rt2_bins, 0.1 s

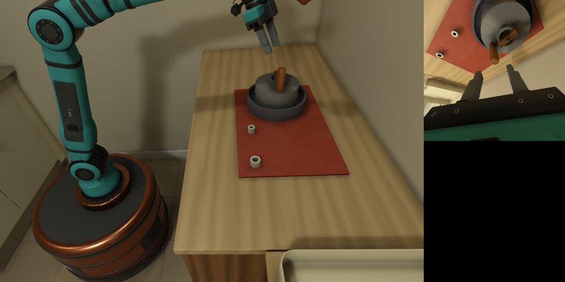R 779 -293 247, 25 -34 -91, 81 59 0, 49. Camera 365 -933 567, 21 70 -68, 93 -36 -9

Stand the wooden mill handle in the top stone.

1 128 128 128 128 128 128 141
